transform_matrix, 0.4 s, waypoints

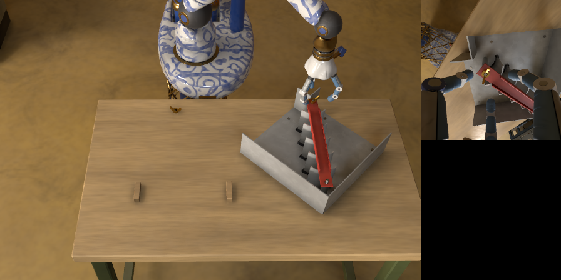R 372 363 1016, 8 3 -100, 98 16 8, 70, tips 0 -43 145, 37 22 146, -37 22 145. Base. Camera 1424 13 2141, -62 2 -79, 2 100 1
matrix: -0.162 0.984 0.077 0.372 0.987 0.160 0.028 0.363 0.015 0.080 -0.997 1.016; gripper: 0.070; thumb: 0.000 -0.043 0.145; index: 0.037 0.022 0.146; middle: -0.037 0.022 0.145
base: 0.000 0.000 0.000

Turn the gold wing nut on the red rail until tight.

matrix: -0.266 0.947 0.180 0.386 0.964 0.259 0.062 0.365 0.012 0.190 -0.982 1.001; middle: -0.038 0.021 0.145
